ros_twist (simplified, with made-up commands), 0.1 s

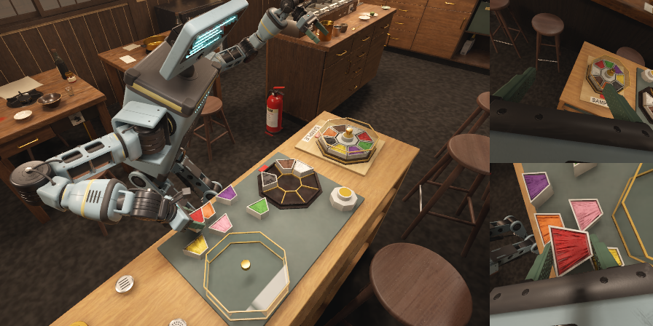R 261 -417 102, 36 46 -81, 79 -62 0, 57. L 590 497 381, 78 -25 -57, -30 -95 1, 110. Base. Camera 572 -904 855, -19 71 -68, 97 23 -4

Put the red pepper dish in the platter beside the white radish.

right_twist: {linear: {x: 0.255, y: 0.096, z: 0.021}, angular: {x: 0.05, y: -0.05, z: -0.76}}
right_gripper: {position: 0.048}
left_twist: {linear: {x: 0.000, y: 0.000, z: 0.000}, angular: {x: 0.00, y: 0.00, z: 0.00}}
left_gripper: {position: 0.110}
cmd_vel: {linear: {x: 0.000, y: 0.000}, angular: {z: 0.00}}
